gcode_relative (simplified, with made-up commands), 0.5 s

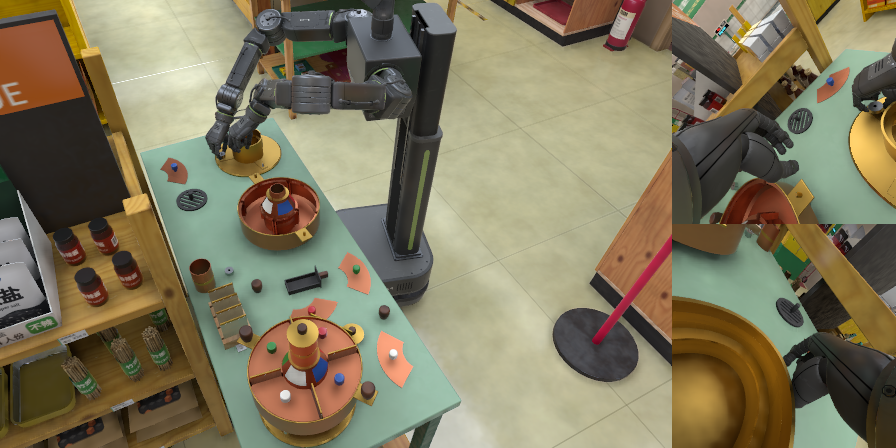R 586 -33 31, 3 0 -100, 64 77 2, 9, tips 8 25 104, 17 56 105, 6 38 58, -9 34 52, -18 34 47. L 507 120 174, 0 0 -100, -98 -20 0, 16, tips 13 -25 105, 20 -54 105, 5 -53 105, -9 -34 56, -18 -33 50. Base. Camera 453 1388 1170, -13 -66 -74, -98 18 1

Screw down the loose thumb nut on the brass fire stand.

T1 G91 G1 X0.0 Y0.0 Z0.0 A0.0 B0.0 C0.0 S15.5
T1 M100 (thumb) 0.1 -16.0 2.4
T1 M100 (index) -3.2 14.8 2.0
T2 G91 G1 X0.0 Y0.0 Z0.0 A0.0 B0.0 C0.0 S16.0
